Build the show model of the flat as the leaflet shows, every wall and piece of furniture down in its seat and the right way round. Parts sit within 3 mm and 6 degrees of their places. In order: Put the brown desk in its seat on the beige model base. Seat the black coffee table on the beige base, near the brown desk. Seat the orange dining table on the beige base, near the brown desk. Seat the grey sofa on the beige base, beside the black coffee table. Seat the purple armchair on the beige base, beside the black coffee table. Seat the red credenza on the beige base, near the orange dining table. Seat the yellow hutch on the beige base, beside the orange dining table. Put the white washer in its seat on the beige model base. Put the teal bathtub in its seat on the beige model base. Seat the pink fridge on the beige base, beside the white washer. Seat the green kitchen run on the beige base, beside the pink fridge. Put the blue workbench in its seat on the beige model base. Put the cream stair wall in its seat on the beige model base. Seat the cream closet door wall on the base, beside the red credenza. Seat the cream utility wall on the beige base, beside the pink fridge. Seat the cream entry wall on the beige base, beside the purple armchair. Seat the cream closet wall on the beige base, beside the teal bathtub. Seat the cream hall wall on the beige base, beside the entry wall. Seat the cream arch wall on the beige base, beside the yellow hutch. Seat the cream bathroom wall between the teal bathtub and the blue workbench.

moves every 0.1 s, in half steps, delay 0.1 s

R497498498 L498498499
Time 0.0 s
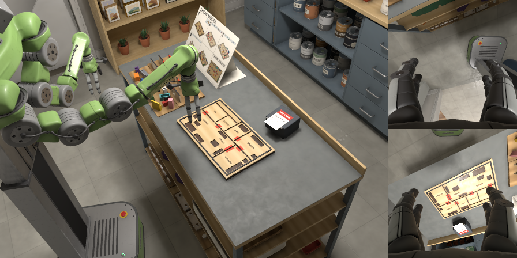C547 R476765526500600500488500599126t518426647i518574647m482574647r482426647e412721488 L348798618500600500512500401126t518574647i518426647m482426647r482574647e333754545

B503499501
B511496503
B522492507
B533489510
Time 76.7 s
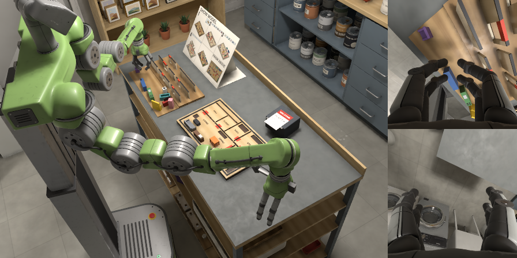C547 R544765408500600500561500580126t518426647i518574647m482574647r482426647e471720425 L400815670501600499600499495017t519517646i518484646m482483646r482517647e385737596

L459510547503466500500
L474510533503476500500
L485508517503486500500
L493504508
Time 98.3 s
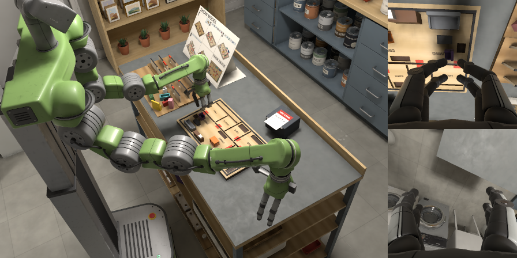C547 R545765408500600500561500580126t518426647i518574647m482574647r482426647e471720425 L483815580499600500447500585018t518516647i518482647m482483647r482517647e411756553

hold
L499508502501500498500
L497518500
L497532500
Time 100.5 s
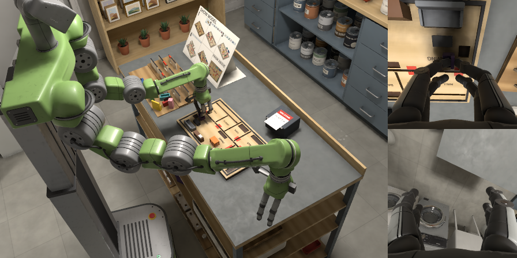C547 R545765408500600500561500580126t518426647i518574647m482574647r482426647e471720425 L484826580500600500447500585002t518509647i518491648m482485647r482515647e411760553

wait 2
L496486502
L495472503
L492458506
L484452510
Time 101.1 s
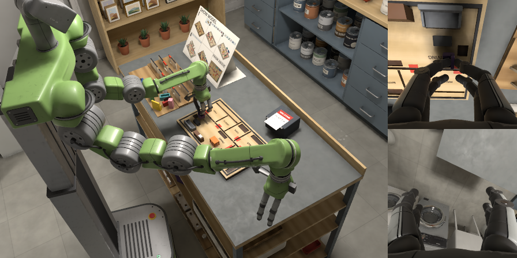C547 R545765408500600500561500580126t518426647i518574647m482574647r482426647e471720425 L483823580500600500447500585002t518509647i518491647m482485647r482515647e410759553

L475464516
L470486519
L471510517
L475526516
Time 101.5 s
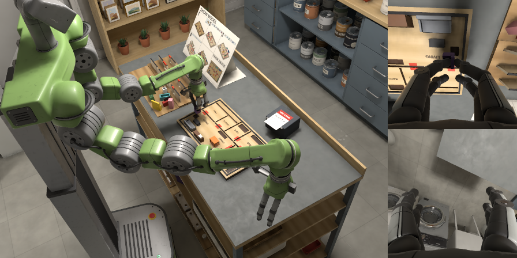C547 R544765408500600500561500580126t518426647i518574647m482574647r482426647e471720425 L478817583500600500447500585002t518509647i518491647m482485647r482515647e407758553

L484532512
L492530506
L496520502
L497510500
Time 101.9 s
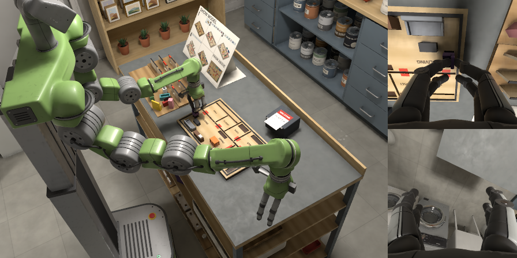C547 R545765408500600500561500580126t518426647i518574647m482574647r482426647e471720425 L476824585500600500447500585002t518509647i518491647m482485647r482515647e405760553

hold
L497500500
L497500500
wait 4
L497504500
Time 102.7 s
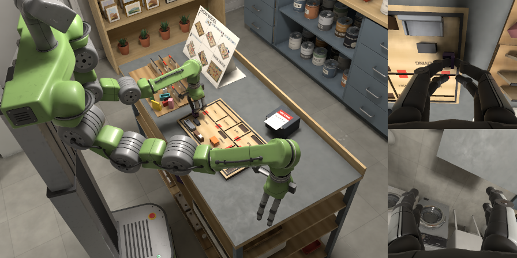C547 R545765408500600500561500580126t518426647i518574647m482574647r482426647e471720425 L476825585500600500447500585002t518509647i518491647m482485647r482515647e405761553

L497508500498498499500
L499508502
L499508502
L497508500
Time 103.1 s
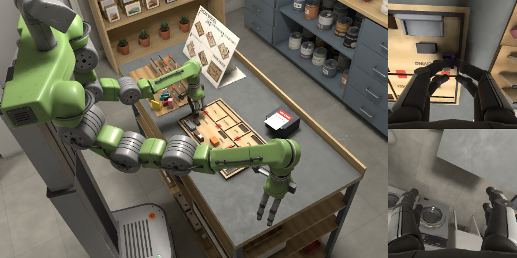C547 R545765408500600500561500580126t518426647i518574647m482574647r482426647e471720425 L476826585500600500446500584002t518509647i518491647m482485647r482515647e405761553

L497508500
L497506500
L497504500
L497502500
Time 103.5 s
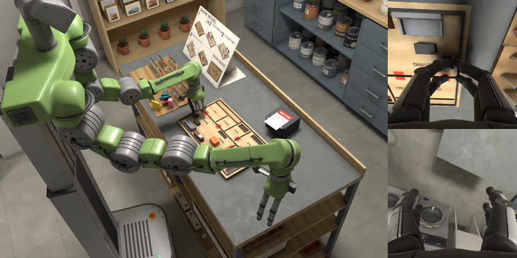C547 R545765408500600500561500580126t518426647i518574647m482574647r482426647e471720425 L476828585500600500446500584002t518509647i518491647m482485647r482515647e405762553

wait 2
Lt500499500i500501500
Lt500500501i500501500
Lt500501500i500499500m500499500r500501500
Lt500501499i500499500m500498500r500502500
Lt500502499i500498500m500497500r500503500
Lt500502499i500497500m500496500r500504500
Lt500506500i500491500m500496500r500504500
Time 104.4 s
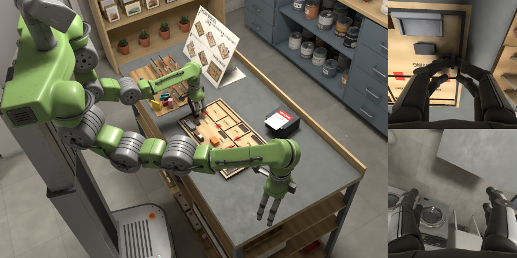C547 R545765408500600500561500580126t518426647i518574647m482574647r482426647e471720425 L476828585500600500446500584006t518512647i518490647m482484647r482516647e405762553

Lt500505500i500491500m500499500r500501500
Lt500503500i500492500m500501500r500499500
Li500494500m500503500r500497500
hold
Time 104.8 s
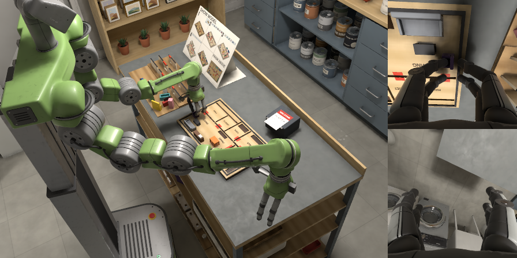C547 R545765408500600500561500580126t518426647i518574647m482574647r482426647e471720425 L476828585500600500446500584018t518517647i518483647m482481647r482519647e405762553

L499500502i500498500
Li500500499
Li500501500
L497498500i500502500
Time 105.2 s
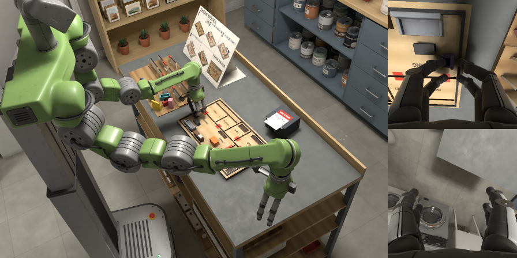C547 R545765408500600500561500580126t518426647i518574647m482574647r482426647e471720425 L476828585500600500446500584021t518517647i518480646m482484647r482516647e405762553

Li500503501
L497490500
L497478503i500502500
L488460514503500497500
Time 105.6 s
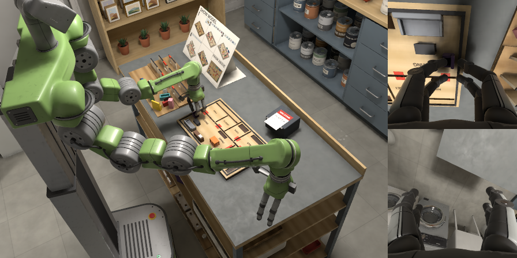C547 R545765408500600500561500580126t518426647i518574647m482574647r482426647e471720425 L476827585501600500446501584019t518517647i518482647m482484647r482516647e405762553

L475440529504500495500e483494501
L457436552505502491500e470498503
L437446581508502488500e458504506
L421464599510502485500e452510506
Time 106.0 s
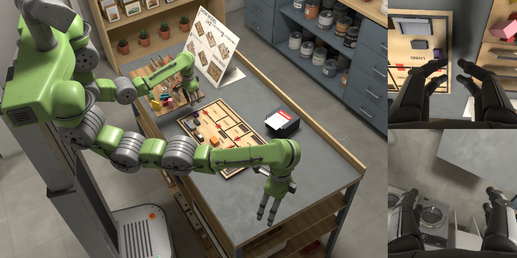C547 R545765408500600501560500580126t518426647i518574647m482574647r482426647e471719425 L470815593506600503447500585018t518517647i518483647m482484647r482516647e400761553

L416478605512502484500
L413488605510502482500
L407492602510502482500
L401494594513502482500
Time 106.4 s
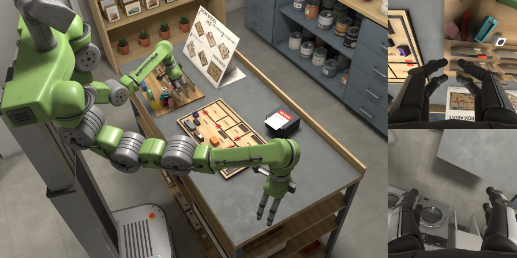C547 R544765408500600500561500580126t518426647i518574647m482574647r482426647e471720425 L452811615519598510448501586018t518517647i518483647m482484647r482516647e390763554

L395494586513502482500
L388494569513502482500
L384494553512502484500
L392498535509502487500
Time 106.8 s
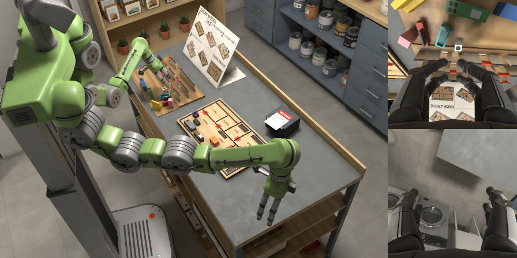C547 R544765408500600500561500580126t518426647i518574647m482574647r482426647e471720425 L430809632532593518450501587018t518517647i518483647m482484647r482516647e381766552

L405502523508500488500
L426506515508500491500
L447510512505500494500
L468514506503500497500
